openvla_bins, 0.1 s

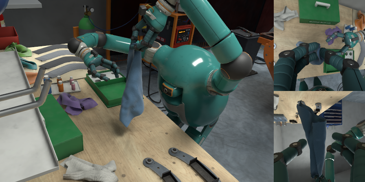R -109 -65 966, 73 61 -32, 61 -36 70, 50, tips 0 -34 146, 12 33 146, -12 32 146. L -9 -160 792, -61 67 43, -44 -73 52, 0, tips 0 7 144, 12 -9 146, -12 -9 145. Base. Camera 654, 7 -86 -51

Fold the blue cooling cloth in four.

128 128 128 128 128 128 102 128 128 128 128 128 128 128 128 128 129 128 129 134 128 125 0 128 128 128 128 128 128 128 128 128 128 128 128
